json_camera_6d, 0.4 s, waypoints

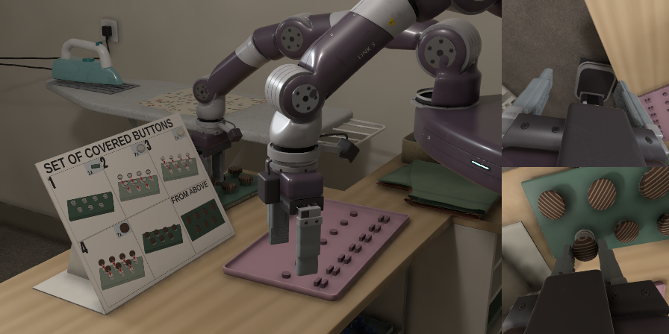R -94 29 1889, 0 94 34, 60 -27 75, 38. L 57 114 1083, 0 94 33, -33 -31 89, 94. Base. Camera 1503, 0 -94 -33
{"right": {"position": [-0.094, 0.029, 1.889], "rotation": [-0.801, -0.200, 0.564, 0.598, -0.269, 0.755], "gripper": 0.038}, "left": {"position": [0.057, 0.114, 1.083], "rotation": [-0.946, 0.108, -0.307, -0.325, -0.310, 0.893], "gripper": 0.094}, "base": [0.000, 0.000, 0.000]}

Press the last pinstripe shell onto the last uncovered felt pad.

{"right": {"position": [-0.095, 0.052, 1.896], "rotation": [-0.801, -0.203, 0.563, 0.598, -0.268, 0.755], "gripper": 0.027}, "left": {"position": [0.057, 0.114, 1.084], "rotation": [-0.946, 0.107, -0.307, -0.325, -0.311, 0.893], "gripper": 0.094}, "base": [0.000, 0.000, 0.000]}
